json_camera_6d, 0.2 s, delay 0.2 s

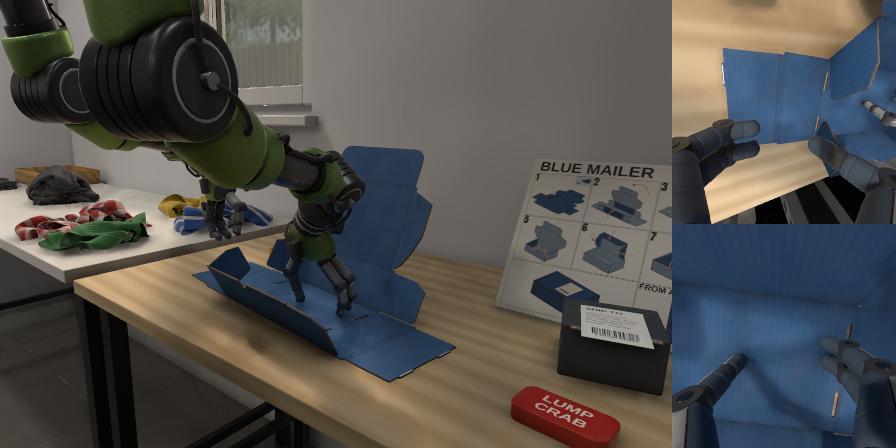R -26 135 845, 15 92 37, 81 10 -58, 80, tips 0 -50 145, 12 47 147, -12 48 146. L -226 29 1019, 22 97 -5, 63 -18 -76, 46, tips 0 32 129, 12 -31 131, -12 -31 131. Base. Camera 330, 1 -98 -21
{"right": {"position": [-0.026, 0.135, 0.845], "rotation": [0.567, -0.388, 0.726, 0.809, 0.100, -0.579], "gripper": 0.080, "thumb": [0.000, -0.050, 0.145], "index": [0.012, 0.047, 0.147], "middle": [-0.012, 0.048, 0.146]}, "left": {"position": [-0.226, 0.029, 1.019], "rotation": [0.748, -0.133, 0.650, 0.626, -0.182, -0.758], "gripper": 0.046, "thumb": [0.000, 0.032, 0.129], "index": [0.012, -0.031, 0.131], "middle": [-0.012, -0.031, 0.131]}, "base": [0.000, 0.000, 0.000]}

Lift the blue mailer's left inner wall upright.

{"right": {"position": [-0.027, 0.136, 0.845], "rotation": [0.567, -0.387, 0.727, 0.809, 0.098, -0.579], "gripper": 0.079, "thumb": [0.000, -0.049, 0.145], "index": [0.012, 0.048, 0.146], "middle": [-0.012, 0.046, 0.146]}, "left": {"position": [-0.266, 0.043, 1.069], "rotation": [0.748, -0.131, 0.651, 0.590, -0.317, -0.742], "gripper": 0.046, "thumb": [0.000, 0.032, 0.129], "index": [0.012, -0.031, 0.131], "middle": [-0.012, -0.031, 0.131]}, "base": [0.000, 0.000, 0.000]}
